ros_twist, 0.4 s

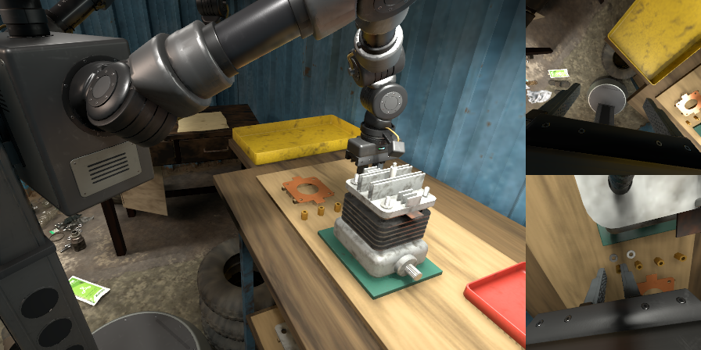R 466 -508 927, 0 0 -100, -85 52 0, 25. L 551 48 1102, 0 0 -100, 0 -100 0, 110. Camera -173 -690 1297, 70 53 -48, 61 -79 0

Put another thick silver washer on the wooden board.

right_twist: {linear: {x: -0.031, y: -0.004, z: 0.207}, angular: {x: 0.00, y: 0.00, z: 0.00}}
right_gripper: {position: 0.025}
left_twist: {linear: {x: 0.000, y: 0.000, z: 0.000}, angular: {x: 0.00, y: 0.00, z: 0.00}}
left_gripper: {position: 0.110}
